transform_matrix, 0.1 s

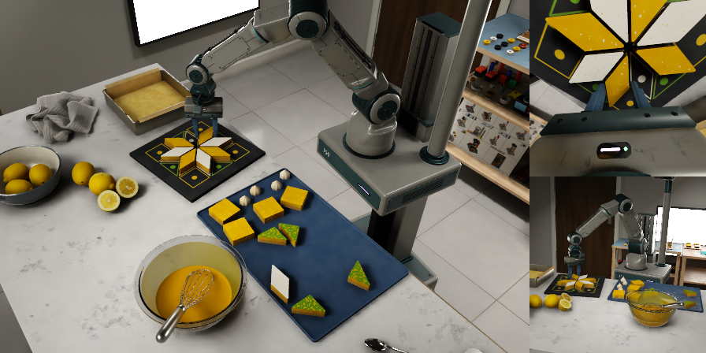R 511 -244 37, 1 0 -100, 88 -47 1, 45. Base. Camera 975 954 1004, -36 -65 -67, -87 49 1
matrix: 0.472 0.881 0.006 0.511 0.881 -0.472 -0.003 -0.244 0.000 0.007 -1.000 0.037; gripper: 0.045
base: 0.000 0.000 0.000

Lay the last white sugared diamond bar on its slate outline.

matrix: 0.472 0.881 0.006 0.511 0.882 -0.472 -0.003 -0.244 0.000 0.007 -1.000 0.042; gripper: 0.052
